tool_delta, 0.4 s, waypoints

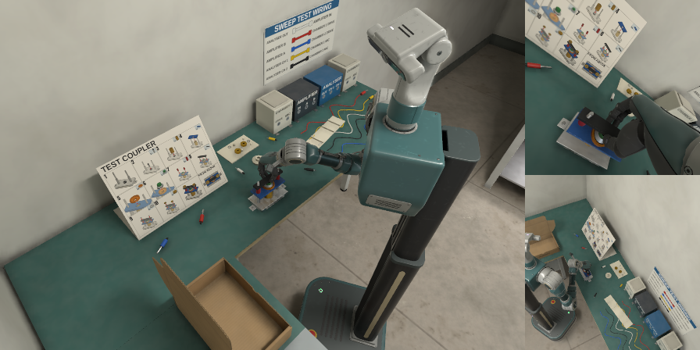R 24 997 935, -2 100 -1, -69 -1 73, 18, tips 15 30 124, 23 63 125, 6 63 125, -10 43 56, -22 42 51. Base. Camera 1113, 0 72 69, 100 0 0

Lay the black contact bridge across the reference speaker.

R500500501500500500504t500498500i500502500m500502500r500499500l500500500 B500500500
